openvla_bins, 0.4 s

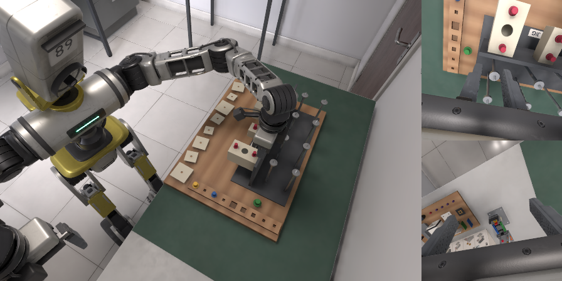R -280 225 458, 0 55 83, 67 -62 41, 110. L 151 25 754, 0 55 83, 47 -73 49, 30. Base. Camera 877, 0 -55 -83

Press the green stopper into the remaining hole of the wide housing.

128 128 128 128 128 128 255 129 207 166 128 128 128 70 128 128 128
